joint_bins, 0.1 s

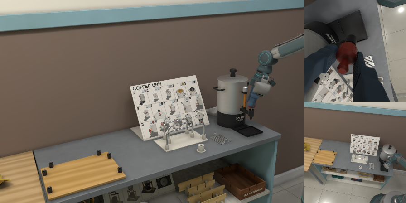R joints -22 0 119 11 50 -39, 425 200 992, 15 21 -97, -82 57 0, 36. Torso joints 43. Base. Camera -747 1251 1550, 87 -37 -33, -40 -91 -4

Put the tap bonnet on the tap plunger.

128 129 129 128 126 128 75 128 128 128 128
